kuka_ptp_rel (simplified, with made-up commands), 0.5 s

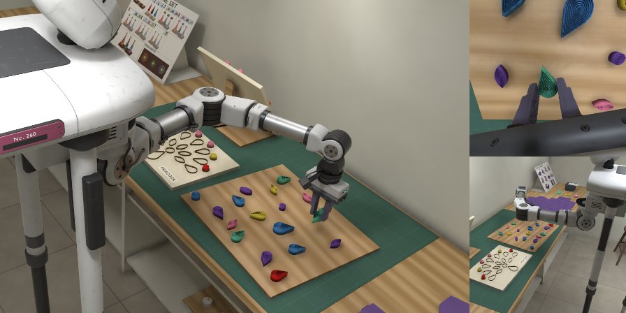R joints -18 90 89 87 90 91 103, 757 -247 866, 1 0 -100, -15 99 0, 27. Torso joints 600. Base. Camera -296 -977 1843, 58 60 -55, 77 -63 11

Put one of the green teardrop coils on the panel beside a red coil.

PTP_REL {A1 -19.96, A2 -0.14, A3 -0.98, A4 15.68, A5 -0.10, A6 0.64, A7 -9.33}
GRIP(23.1)
